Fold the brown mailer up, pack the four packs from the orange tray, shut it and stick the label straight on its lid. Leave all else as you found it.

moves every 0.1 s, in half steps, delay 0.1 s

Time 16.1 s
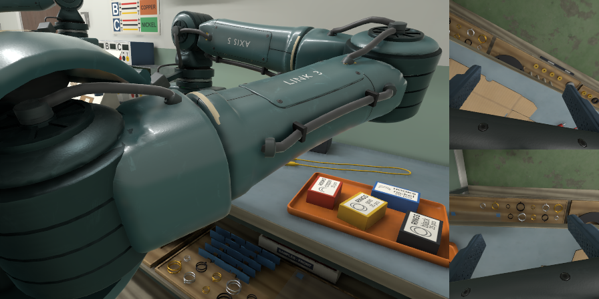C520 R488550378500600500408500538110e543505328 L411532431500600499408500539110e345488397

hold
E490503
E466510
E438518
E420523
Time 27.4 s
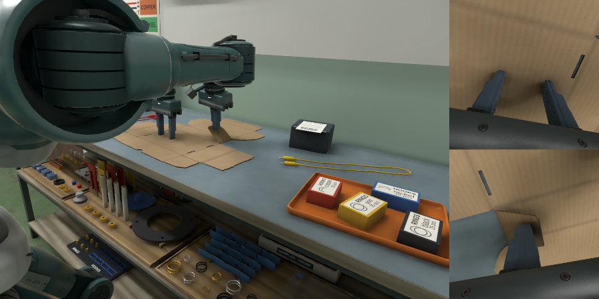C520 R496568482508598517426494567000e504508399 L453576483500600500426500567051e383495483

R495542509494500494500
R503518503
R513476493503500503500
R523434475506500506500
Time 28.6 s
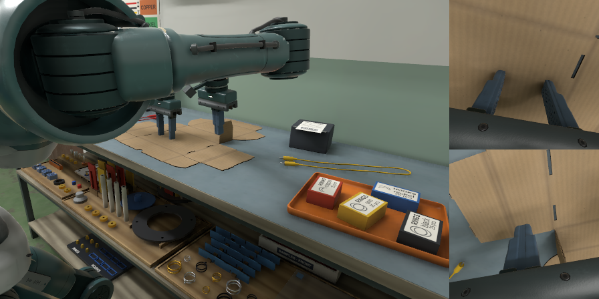C520 R498562449509599511426499567000e527501377 L453576483500600500426500567051e383495483

R455528388488500510500
R456532398488500510500
R466544426490500507500
R476552458493500504500
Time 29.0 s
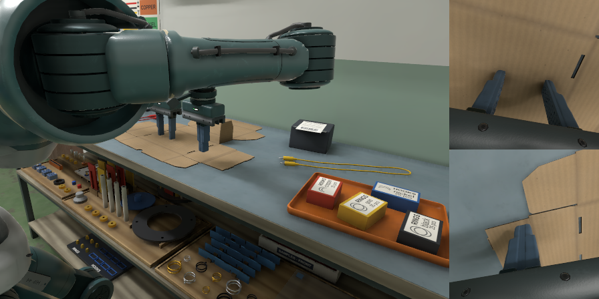C520 R488568426502600503425500567000e533503366 L453576483500600500426500567051e383495483

R488544486
R496528499
R500518503
R500514503
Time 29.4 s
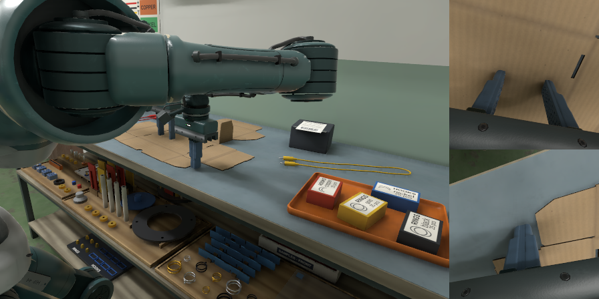C520 R485576421500600500425500567000e533508365 L453576483500600500426500567051e383495483

hold
hold
R497506506
R492504512
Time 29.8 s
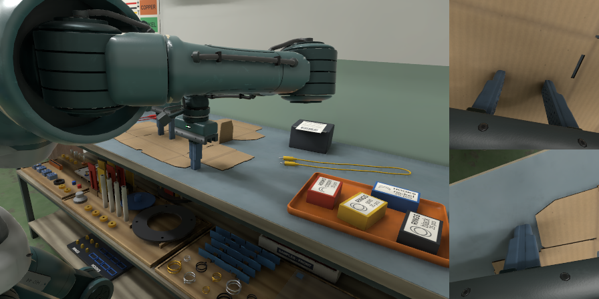C520 R485576421500600500426500567000e533508365 L453576483500600501426500567051e383495483

R486504514
R485502516
R490498513
R495490509
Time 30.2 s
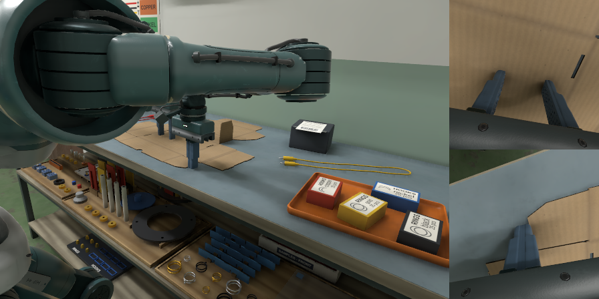C520 R483576422501600499426501567000e532508368 L453576483500600501426500567051e383495483

R495480509e501484501
R493472510e499480501
R490468513e497480506 Le506506500
R488466516
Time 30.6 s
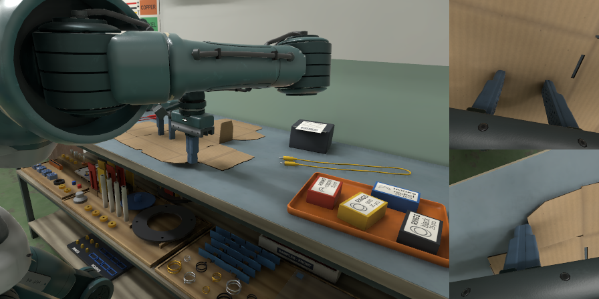C520 R482572423501600499426501567000e532506369 L453576483500600501426500567051e383495483

R482464519
R482466519
R496480507
R515498490
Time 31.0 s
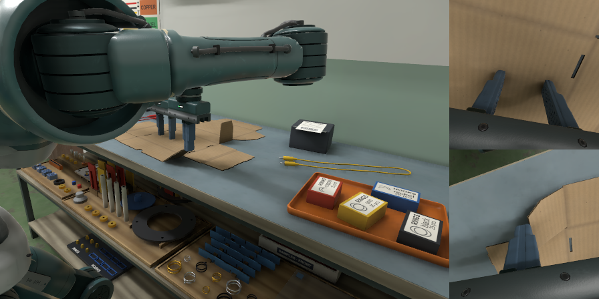C520 R480565425501600500426501567000e530502371 L453576483500600500426500567051e383495483

R526520481
R526542481
R514556491
R503556500
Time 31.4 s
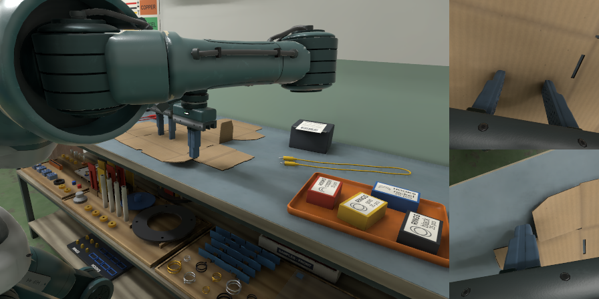C520 R484570421500600500425500567000e533504366 L453576483500600500426500567051e383495483

R497536506
hold
hold
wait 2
R503502503
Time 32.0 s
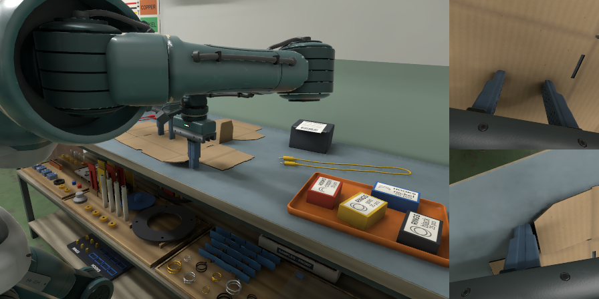C520 R483576421500600500425500567000e533508366 L453576483500600500426500567051e383495483

R504502504
hold
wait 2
R496502507
R490500513
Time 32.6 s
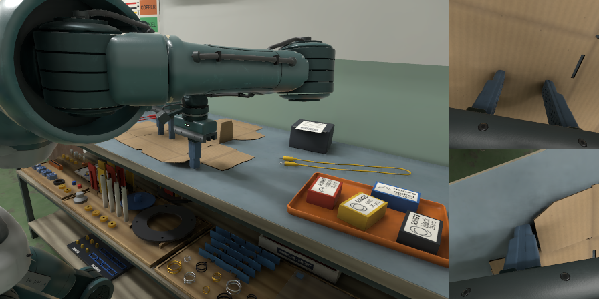C520 R484576422500600500425500567000e533508366 L453576483500600500426500567051e383495483

R489490514500500503500
R490478513502500504500
R486470514504500507500
R481466520507500507500
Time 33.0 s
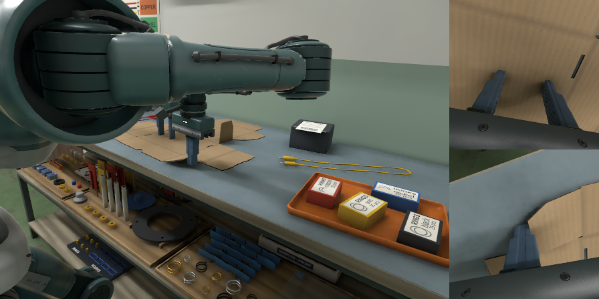C520 R482573423499600500425499567000e532507368 L453576483500600501426500567051e383495483

R471462530507500507500
R460460539506500508500
R446466551506500508500
R439478558e462488560
